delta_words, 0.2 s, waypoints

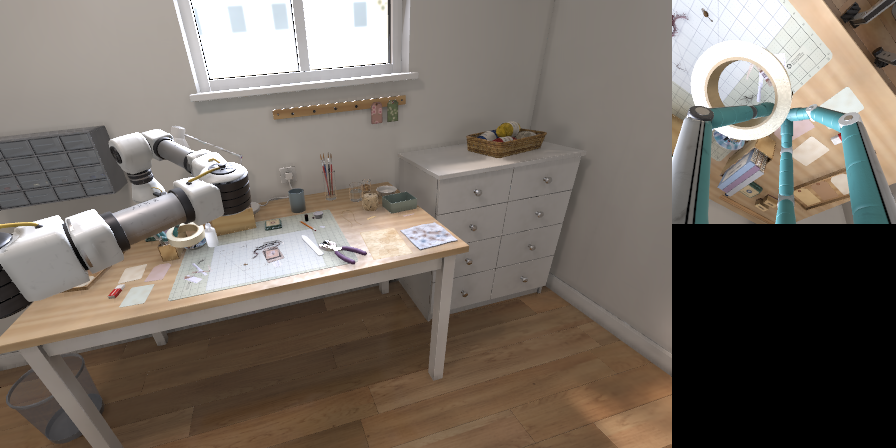R -576 441 866, -4 99 13, -89 3 -46, 6, tips 0 -18 197, 3 5 197, -1 5 196. Base. Camera 617, -4 45 89, 100 8 0

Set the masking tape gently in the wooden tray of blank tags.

R right 1 tipaway 0 open 44t501547477i476467479m512467486 B498543502
